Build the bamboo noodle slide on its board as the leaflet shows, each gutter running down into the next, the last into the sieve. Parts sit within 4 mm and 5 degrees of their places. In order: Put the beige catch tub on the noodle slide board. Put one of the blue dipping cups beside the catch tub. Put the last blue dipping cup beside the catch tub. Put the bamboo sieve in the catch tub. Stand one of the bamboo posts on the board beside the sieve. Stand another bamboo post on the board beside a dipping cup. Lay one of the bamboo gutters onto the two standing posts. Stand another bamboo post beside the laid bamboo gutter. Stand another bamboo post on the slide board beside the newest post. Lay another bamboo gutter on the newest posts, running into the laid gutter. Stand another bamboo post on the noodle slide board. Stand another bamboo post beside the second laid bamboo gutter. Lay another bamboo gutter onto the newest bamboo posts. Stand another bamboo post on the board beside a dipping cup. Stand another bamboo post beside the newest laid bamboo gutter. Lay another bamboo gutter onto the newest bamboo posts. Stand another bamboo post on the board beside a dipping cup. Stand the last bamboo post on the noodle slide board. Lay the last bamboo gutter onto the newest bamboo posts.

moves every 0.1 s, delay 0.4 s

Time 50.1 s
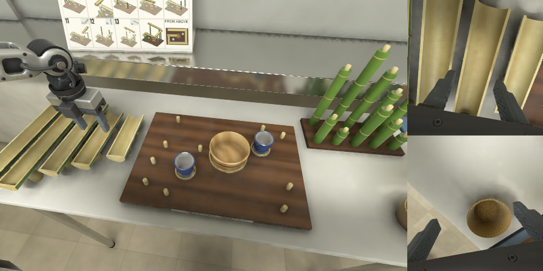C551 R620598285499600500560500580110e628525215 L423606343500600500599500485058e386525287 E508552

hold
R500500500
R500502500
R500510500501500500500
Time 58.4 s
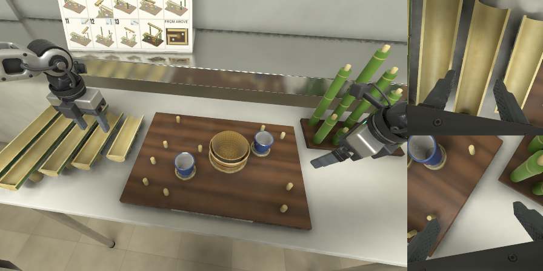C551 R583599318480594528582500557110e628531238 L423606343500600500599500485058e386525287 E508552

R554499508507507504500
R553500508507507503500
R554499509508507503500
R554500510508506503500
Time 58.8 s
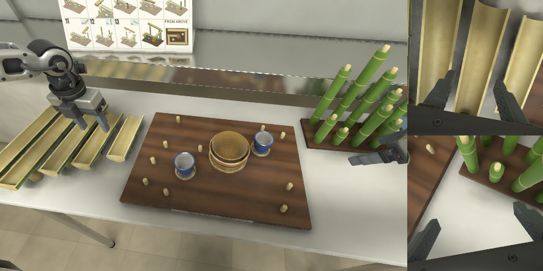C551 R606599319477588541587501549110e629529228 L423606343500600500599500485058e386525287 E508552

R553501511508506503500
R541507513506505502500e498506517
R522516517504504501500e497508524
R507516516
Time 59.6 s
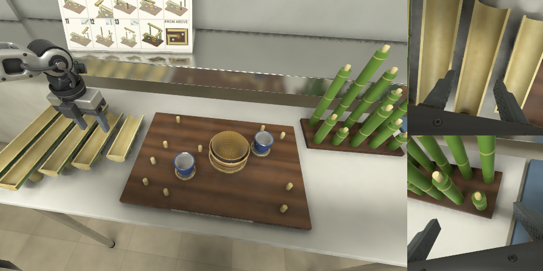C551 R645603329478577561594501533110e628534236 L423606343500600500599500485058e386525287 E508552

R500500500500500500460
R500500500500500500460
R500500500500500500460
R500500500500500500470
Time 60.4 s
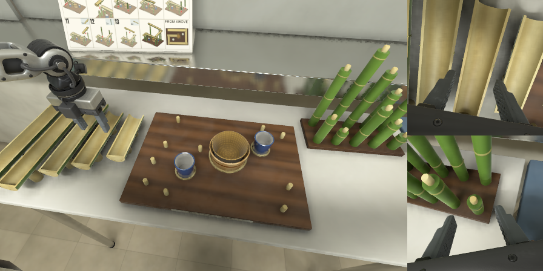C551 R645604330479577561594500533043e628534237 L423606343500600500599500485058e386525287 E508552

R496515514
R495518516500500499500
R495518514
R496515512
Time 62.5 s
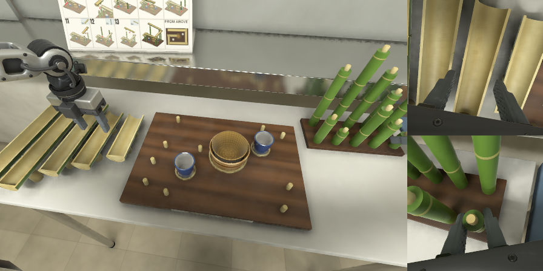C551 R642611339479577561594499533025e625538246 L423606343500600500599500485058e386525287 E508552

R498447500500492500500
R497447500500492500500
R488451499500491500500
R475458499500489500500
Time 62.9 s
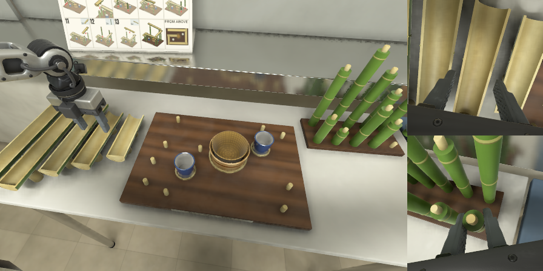C551 R642594339476577560593500538025e627531242 L423606343500600500599500485058e386525287 E508552

R461472499500489500500
R451490499500490500500
R447503499500491501500e502498494
R447509498500492501500e502499497
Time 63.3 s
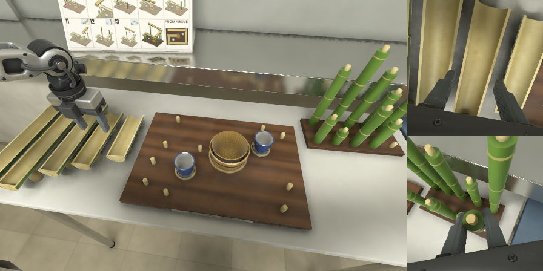C551 R638571338468577556587499550025e627526241 L423606343500600500599500485058e386525287 E508552

R446510498500492501500
R446511498500492500500
R446511498500492500500
R447511498499492500500
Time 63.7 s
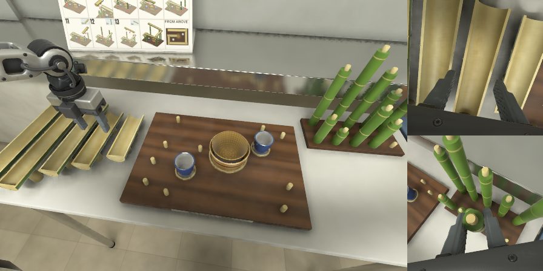C551 R617568338460577551579500562025e628525239 L423606343500600500599500485058e386526287 E508552

R447511498500492501500
R446511498500492501500e496499517
R447511498500492500500
R447510499500493500500
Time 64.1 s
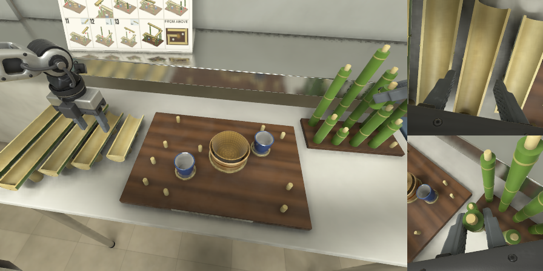C551 R593573337455577545571500571025e627526242 L423606343500600500599500485058e386525287 E508552

R447511498500493500500
R447510498500492500500
R447510498500492500500
R447511498500492500500e484502530
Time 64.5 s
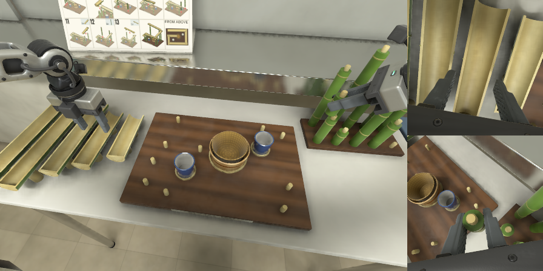C551 R569578337450577540562500579025e625527250 L423606343500600500599500485058e386525287 E508552

R448511498500492500500e481502531
R447510498500492501500e478504531
R447511498500493501500e474506532
R448510498500493500500e472505531
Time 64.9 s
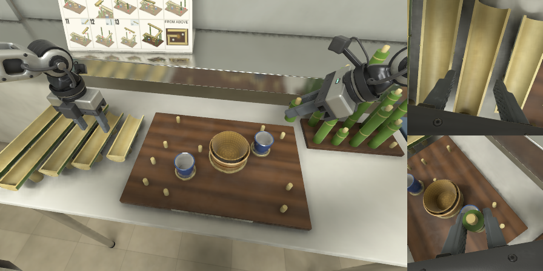C551 R546582336445577533552500586025e619529263 L423606343500600500599500485058e386525287 E508552

R448510498500492500500e469506530
R448511498501492500500
R451518497501492500500
R458526498500492500500
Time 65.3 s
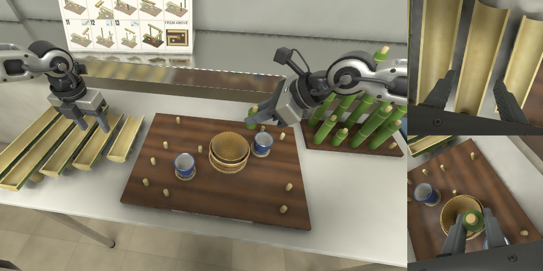C551 R522587335441577526541501591025e607531278 L423606343500600500599500485058e386526287 E508551

R471532499500493500500
R488535499500495500500
R499528499
R501514500
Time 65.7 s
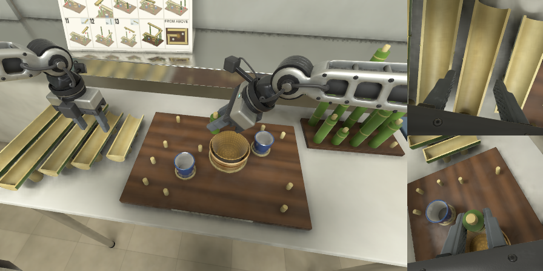C551 R500594334439577519529500596025e592536289 L423606343500600500599500485058e386525287 E508552

hold
R500500500500500500500
hold
R501500500500500500507
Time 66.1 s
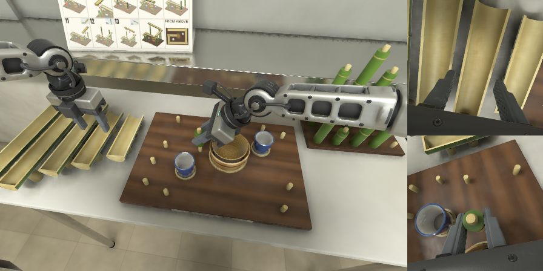C551 R495607334438577515524500597025e588543290 L423606343500600500599500485058e386525287 E508552

R502501500
R501504499
R500506499
R500509500
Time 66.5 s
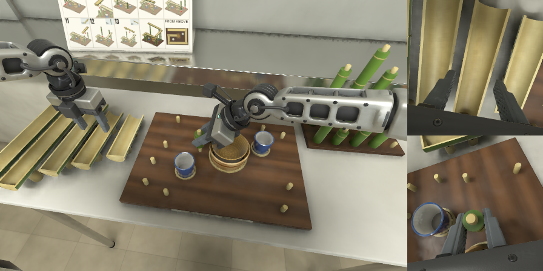C551 R495607334438577515524500597025e588543290 L423606343500600500599500485058e386525287 E508552

R500511501
R500512500
R500510500
R500507500
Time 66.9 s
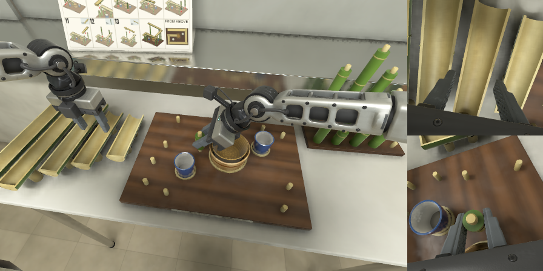C551 R495609334438577515524500597025e588545289 L423606343500600500599500485058e386525287 E508552

hold
hold
R500501500500500500510
R500501500500500500509
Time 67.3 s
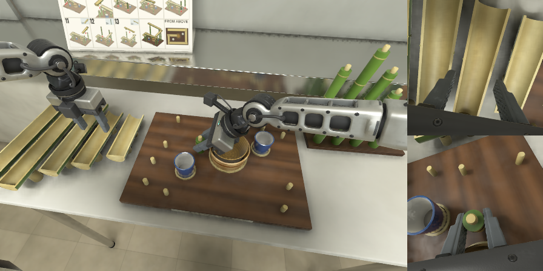C551 R495614334438577515524500597025e587547289 L423606343500600500599500485058e386525287 E508552

hold
hold
hold
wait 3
R501499499
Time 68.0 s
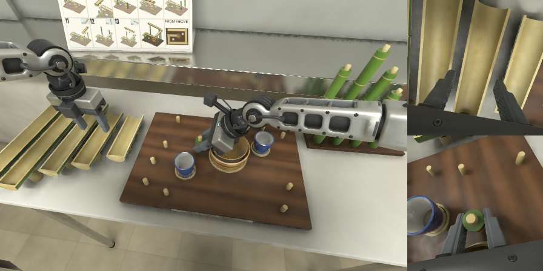C551 R495614334438577515524500597035e587547289 L423606343500600500599500485058e386525287 E508552

R503496499
R507491499
R512486498
R517479497500501500500e518483495
R522471496500503500500
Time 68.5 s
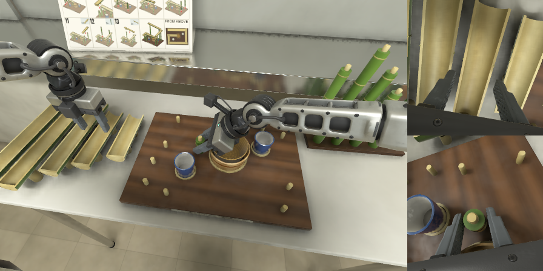C551 R496613334438577515524500597034e587547289 L423606343500600500599500485058e386525287 E508552

R529473496500508501500
R537485498500513501500
R542495499500516501500
R545499499500518501500
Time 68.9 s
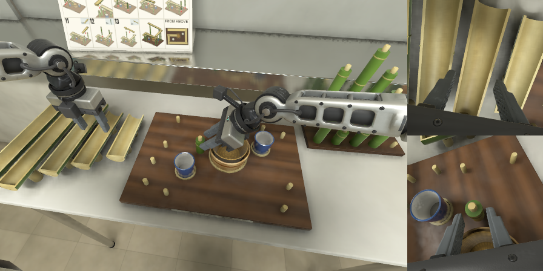C551 R503604332438577517526500597034e595540286 L423606343500600500599500485058e386525287 E508552

R546500500501518502500
R547500499501518502500
R547500499501518501500
R548500499501518501500e520498467
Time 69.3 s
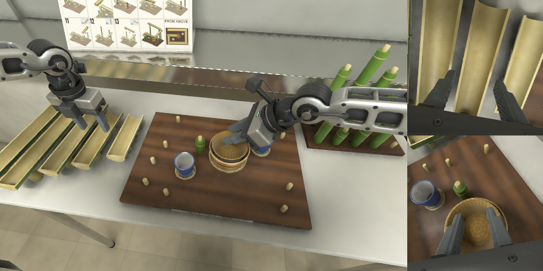C551 R521600332442575531548500588034e609536275 L423606343500600500599500485058e386525287 E508552

R548500499500518501500e519496466
R548501499500517501500e515498468
R548501499501517500500e513499468
R548500498502518500500e511497469
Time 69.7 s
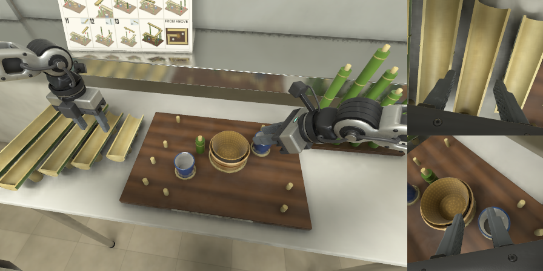C551 R542600331452573548570500571034e620536260 L423606343500600500599500485058e386525287 E508552

R548500498501518501500
R548500498501518501500
R549499499501518500500
R549500498501518500500
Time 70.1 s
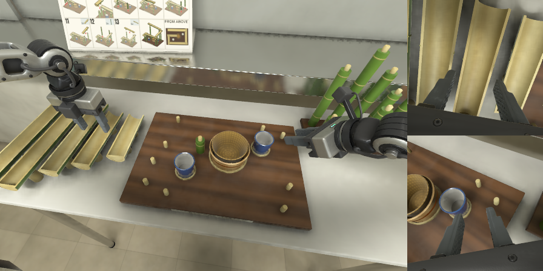C551 R563600330466572560587500550034e626535245 L423606343500600500599500485058e386525287 E508552

R549501498502518500500
R549501499502518500500
R540506505501515500500
R524514514500509500500
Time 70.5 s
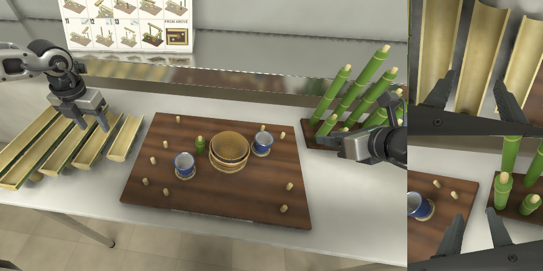C551 R585600329482571568597500525034e628533234 L423606343500600500599500485058e386525287 E508552

R509515515500504500500
R503508508
hold
hold
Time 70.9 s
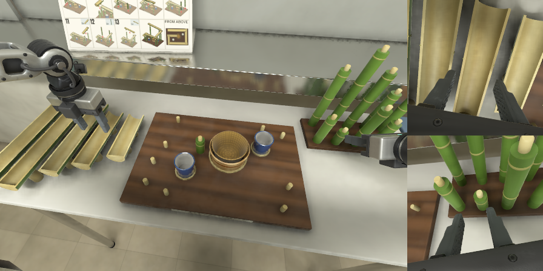C551 R602603332497570572600501504034e628534232 L423606343500600500599500485058e386525287 E508552

hold
R499506507500500499506
R499512514
R499515517e495508520
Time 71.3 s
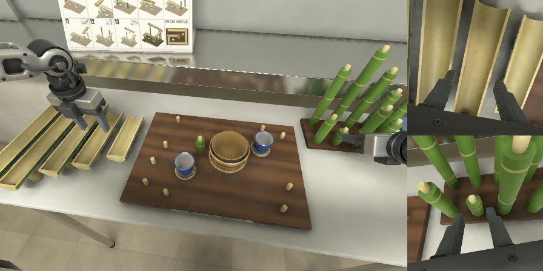C551 R602605334498570572600500503034e628535234 L423606343500600500599500485058e386525287 E508552

R500516517e495507519
R500514516501500500500
R500512512
R500507507
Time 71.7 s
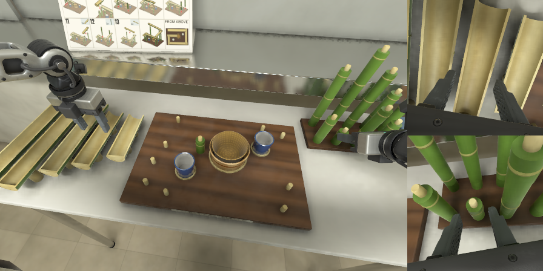C551 R602609338498570572600500503040e627538240 L423606343500600500599500485058e386525287 E508552

hold
hold
hold
R500500500500500500460
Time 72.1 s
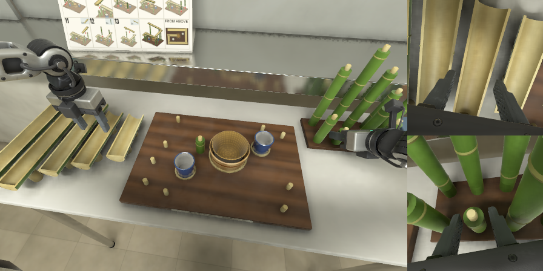C551 R602614344498569572600500503040e625541245 L423606343500600500599500485058e386525287 E508552

hold
hold
hold
R500498500
R500494500
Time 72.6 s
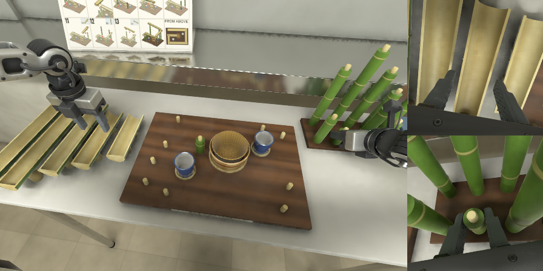C551 R602614344498569572600500503025e625541245 L423606343500600500599500485058e386525287 E508552

R500488500
R500482499
R500473498
R499463496
R497455492
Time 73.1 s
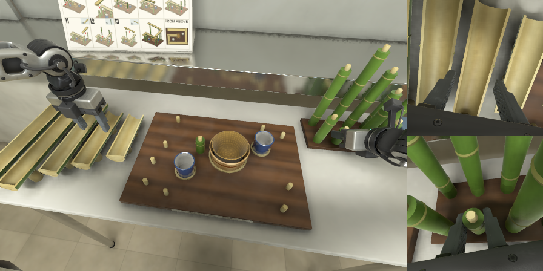C551 R602612344498569572600500503025e625539245 L423606343500600500599500485058e386525287 E508552

R494451489500499500500
R483457489e504483488
R466470492499499500500e500491503
R453484495499499500500
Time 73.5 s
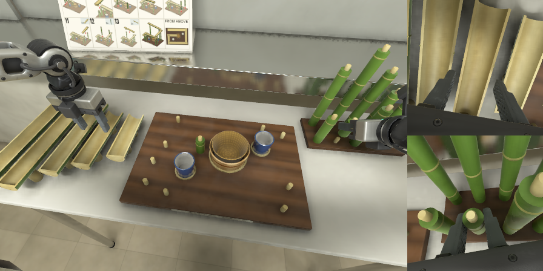C551 R602599342499569572600500502025e627533239 L423606343500600500599500485058e386525287 E508552

R447497498500499500500
R446504500
R446506501500499501500
R446506501e484511539
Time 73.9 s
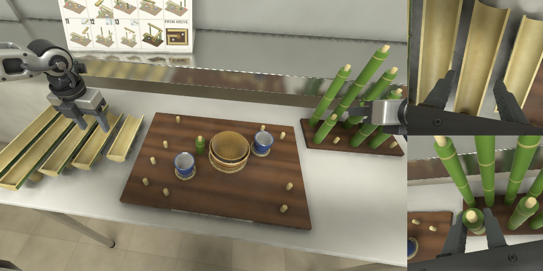C551 R591583338498570572600499504025e628530239 L423606343500600500599500485058e386525287 E508552

R446506501500499500500e479510542
R446506501e475513542
R446507500500499500500e471513541
R446507501500498500500
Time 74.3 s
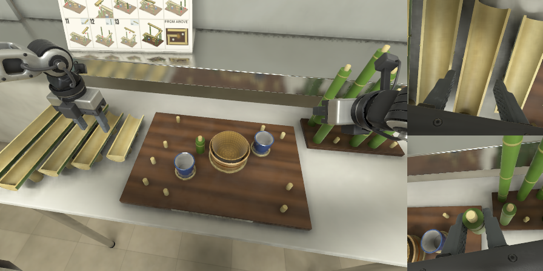C551 R567584338496570572600500505025e622535255 L423606343500600500599500485058e386525287 E508552

R446506501
R446506500
R446506500e456513531
R446506501500499500500e454509528
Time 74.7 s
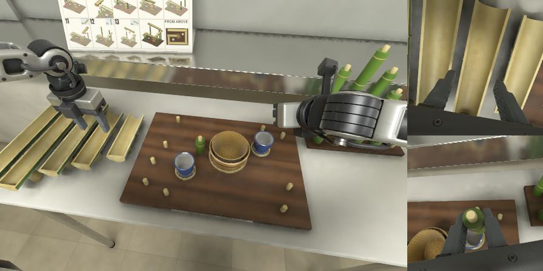C551 R543587339495569572600500507025e610540273 L423606343500600500599500485058e386525287 E508552

R446506501e453509523
R446506500500499501500e451510518
R446506500e451509514
R447506500500498500500e448499514
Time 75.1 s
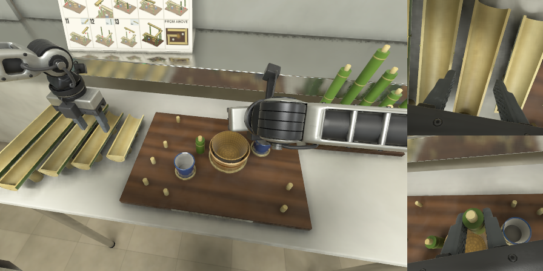C551 R519589339495569572600500508025e590546287 L423606343500600500599500485058e386525287 E508552

R446507500e448491512
R448509500e447489508
R451515500e449495502
R463523501500499501500
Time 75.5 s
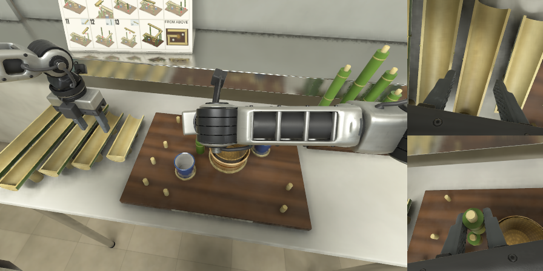C551 R495593340494570571600500509025e568549295 L423606343500600500599500485058e386525287 E508552

R483532500
R498528500500499500500
R501514499
hold
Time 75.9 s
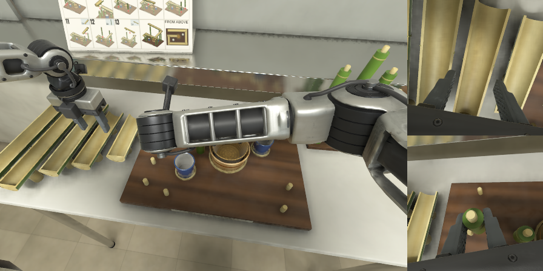C551 R473598340493570571599500510025e547548296 L423606343500600500599500485058e386525287 E508552

R501501500
hold
R501501501500500500506 L501506499
R501501500 L502516497500501499500
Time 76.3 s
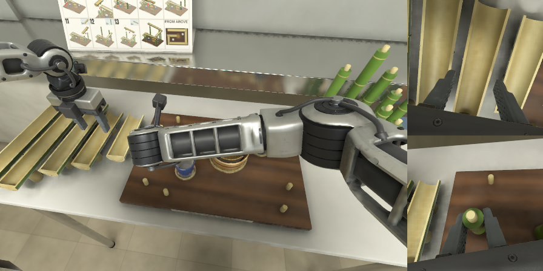C551 R471607340492570571599500511025e545551294 L423606343500600500599500485058e386525287 E508552

R501503500 L502522497
R501506500 L501523499
R500509500 L501517499
R500512500 L500508499
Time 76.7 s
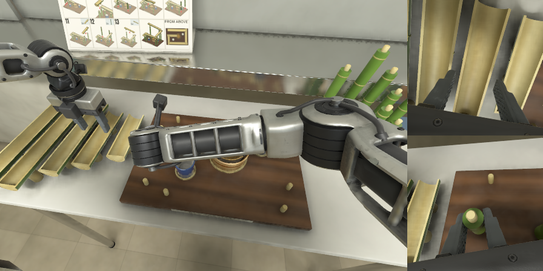C551 R471607340492570571599500511025e545551294 L423608343500600500599500485058e386526287 E508552

R500512500
R500510500
R500507500
hold
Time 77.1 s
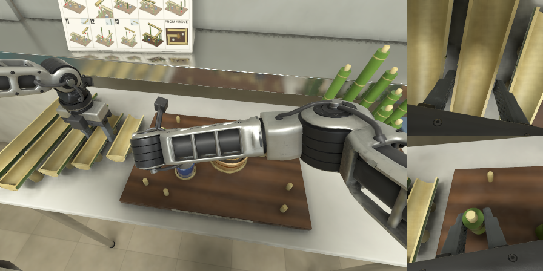C551 R471610340492570571599500511025e545553293 L423616342501600500599499484058e387529288 E508552

hold
R500502500500500500510 L500500501500500500460
R500502500500500500509 L500500501500500500460
L500500500500500500460
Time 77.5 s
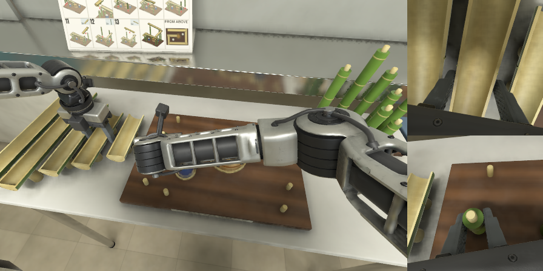C551 R471614340492569572599500511025e544555293 L423616342501600500599499484058e387529289 E508552

L500500500500500500490
L500500500500500500490
R501498498 L500496500500500500490
R501495495 L500491500
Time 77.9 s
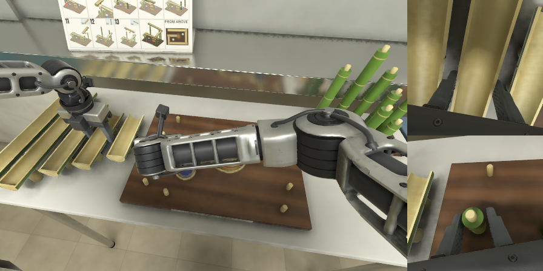C551 R471614340492569572599500511034e544555293 L423616342501600500599499484050e387529288 E508552

R502489490 L500483500e498490499
R503484485e505487506 L501475500e497488497
R510479480e511479509 L505468499499503500500
R520476479e521479509 L509467499499508500500
R535480487499500500500e535484507 L517476499500513500500
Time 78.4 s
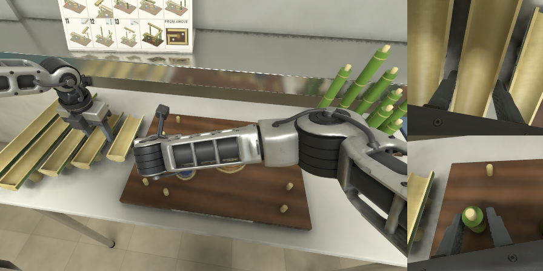C551 R472612338492569572599500511034e545554293 L423614342501600500599499484050e387527288 E508552

R546485496e546486504 L523487498500516500500
R550488501e550486500 L525493497500518501500
R550489501500499500500e551486495 L525493498500519500500
R550489501e551485491 L524493498500519500500
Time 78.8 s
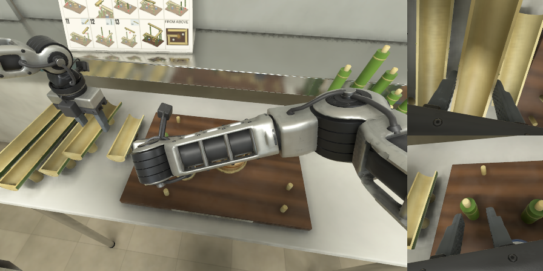C551 R478603330492569572599500512034e555546297 L426601342501600500597499476050e386523287 E508552

R551489501e549484487 L525493497500518500500
R551490501 L525493497500518500500
R550490501500499500500 L525493497500518499500
R550491501 L525494497500518499500
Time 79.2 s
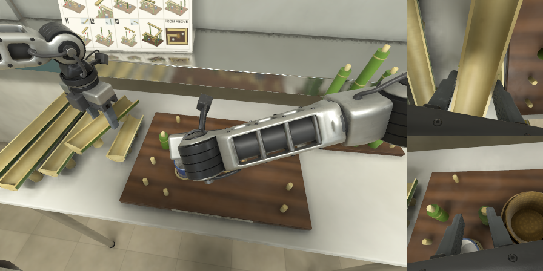C551 R500598330491569571599501513034e577540295 L437597341500600500587500450050e390521291 E508552

R550492500 L525495497500519500500
R551494500 L525495498500519500500
R551495501500499499500 L525495498500518500500
R551495501 L525496497500518500500
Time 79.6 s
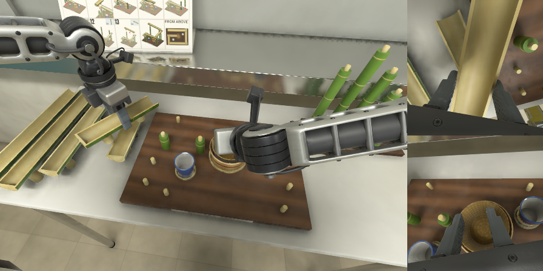C551 R522593330490569571599501514034e599534284 L448594339500600500570500428050e395520296 E508552

R551495500e531488454 L525497497500518500500
R551497500e526489454 L526497497500518500500
R551497501500499500500e521491454 L526497497500518500500
R551498501e516495456 L525497498500519499500
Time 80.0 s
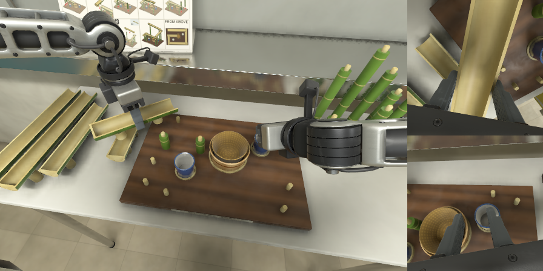C551 R544590330490569571599500515034e617529266 L459592338500600500546500411050e401519301 E508552

R551498501e513497459 L525497498500519499500
R550500502e509498464 L525498497500518500500
R547503504500499500500e506499474 L525499497500517500500
R531509511e502500495 L521506498500515500500
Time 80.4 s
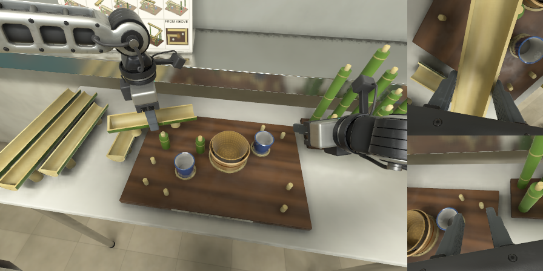C551 R567589330489569571599500516034e626525245 L470590337500600500520500402050e409519306 E508552

R514515516e498500514 L515514499500511500500
R504511512 L507511500500506500500
R501504504 L502504500
hold
